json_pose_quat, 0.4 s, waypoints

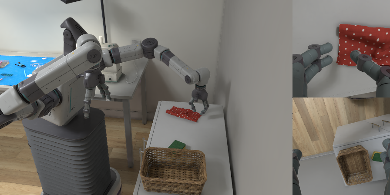R 434 -291 388, 0 0 -100, 0 100 0, 126, tips 0 -75 146, 12 74 147, -12 74 147. L 732 294 58, 0 0 -100, -99 14 0, 28, tips 0 23 145, 12 -22 147, -12 -22 146. Camera 947 -1029 926, -33 80 -51, 93 37 -3
{"right": {"position": [0.434, -0.291, 0.388], "rotation": [0.001, 0.000, -1.000, 0.000], "gripper": 0.126, "thumb": [0.000, -0.075, 0.146], "index": [0.012, 0.074, 0.147], "middle": [-0.012, 0.074, 0.147]}, "left": {"position": [0.732, 0.294, 0.058], "rotation": [0.002, 0.654, -0.756, 0.000], "gripper": 0.028, "thumb": [0.000, 0.023, 0.145], "index": [0.012, -0.022, 0.147], "middle": [-0.012, -0.022, 0.146]}}

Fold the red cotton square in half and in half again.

{"right": {"rotation": [0.000, 0.000, -1.000, 0.000]}, "left": {"position": [0.730, 0.301, 0.060], "gripper": 0.029, "thumb": [0.000, 0.024, 0.146], "middle": [-0.012, -0.022, 0.147]}}
